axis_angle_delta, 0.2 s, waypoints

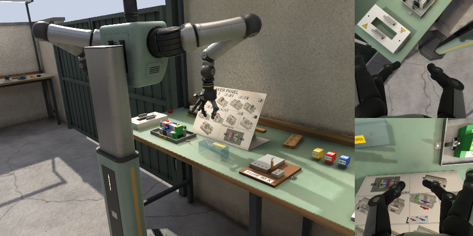R 371 -156 154, -2 -1 -100, 7 100 -1, 37, tips 0 -28 145, 23 103 129, 0 27 147, -23 101 131. L 127 465 233, 26 -41 -87, -86 -52 -2, 58, tips 0 39 145, 23 -103 129, 0 -37 147, -23 -103 129. Base. Camera -753 -1123 603, 65 70 -29, 72 -69 -6

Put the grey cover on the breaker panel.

right position: -0.1 -0.6 -0.1; rotation: 0.87 -0.01 -0.49 0.2; gripper: 3.7; thumb: 0.0 0.0 0.0; index: 0.0 0.0 0.1; middle: 0.0 0.0 0.0; ring: 0.0 0.2 -0.2
left position: -0.1 -0.6 0.3; rotation: 0.99 -0.15 -0.05 0.3; gripper: 5.9; thumb: 0.0 0.0 0.0; index: 0.0 0.1 0.0; middle: 0.0 0.0 0.0; ring: 0.0 0.0 0.1
base: 0.0 0.1 0.0
